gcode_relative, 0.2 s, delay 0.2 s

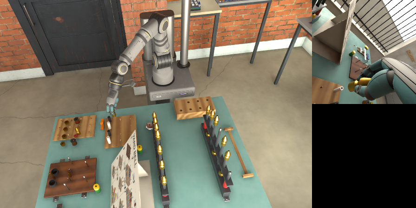R 429 -293 212, 4 -15 -99, 89 -44 10, 7, tips 13 29 104, 20 49 105, 5 49 105. Base. Camera 1216 -122 1070, -68 4 -73, 11 99 -5

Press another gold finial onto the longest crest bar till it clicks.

G91 G1 X17.0 Y38.8 Z22.2 A-0.2 B0.0 C3.9 S0.0
